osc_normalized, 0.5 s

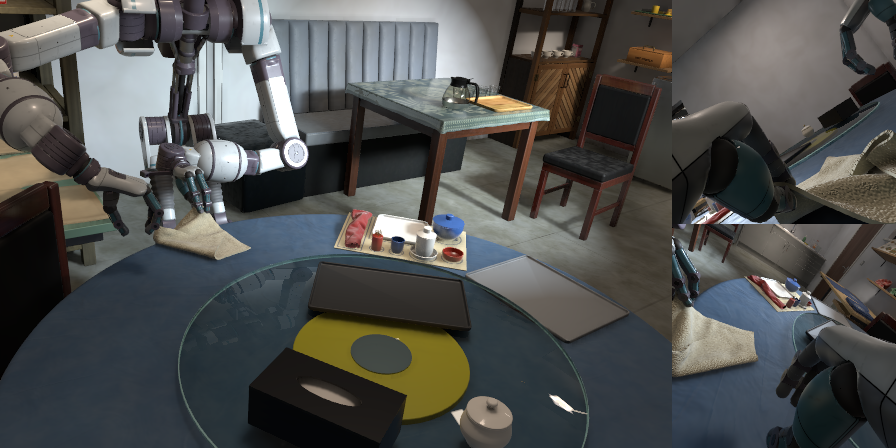R 742 -350 140, 3 14 -99, 20 97 15, 36, tips 21 30 153, 30 86 154, 6 86 154. L 529 -123 63, 71 12 -70, -68 -13 -72, 0, tips 20 -46 154, 27 -64 155, 6 -61 155. Base. Camera 2048 -608 794, -76 48 -43, 49 86 9

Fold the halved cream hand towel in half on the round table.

[0.000, 0.000, 0.000, 0.000, 0.000, 0.000, 0.39, 0.000, 0.000, 0.000, 0.000, 0.000, 0.000, 0.000, 0.000, 0.000, 0.078, 0.050, 0.201, 0.007, 0.001, -0.085, 0.99, 0.000, 0.000, 0.000, 0.000, 0.000, 0.000, 0.000, 0.000, 0.000, 0.000, 0.000, 0.000]
